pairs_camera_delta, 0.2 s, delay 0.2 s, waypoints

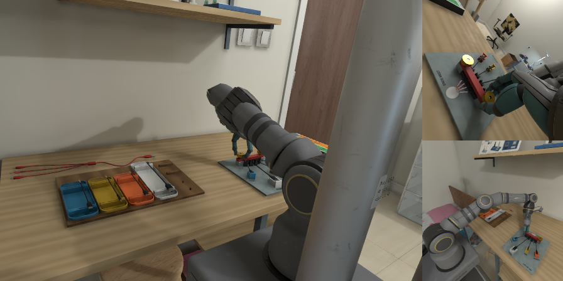R 101 46 970, -8 94 34, 80 26 -54, 22, tips 14 21 104, 21 56 106, 5 56 106. Base. Camera 409, 9 -94 -33

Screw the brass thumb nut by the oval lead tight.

position x=-1 y=+0 z=+0 rotation rx=+3.9 ry=-46.9 rz=-16.7 grip=+8 thumb thumb_x=-1 thumb_y=-3 thumb_z=+0 index index_x=+0 index_y=+3 index_z=+0 middle middle_x=+0 middle_y=+5 middle_z=+0 | base forward=+0 left=+0 turn_left=+0.0
